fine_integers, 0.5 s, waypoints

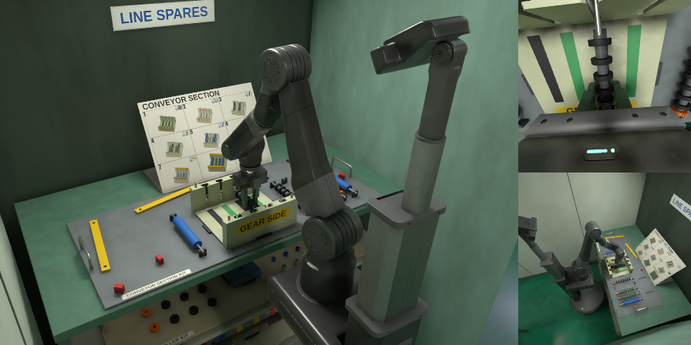R 469 25 61, 0 0 -100, 8 -100 0, 31. Base. Camera -639 606 873, 76 -42 -49, -48 -88 1
46902,2527,6132,-31377,-1295,55,3093,0,0,0

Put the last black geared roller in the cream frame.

46885,2537,6084,-31384,-1296,137,4192,3,0,0
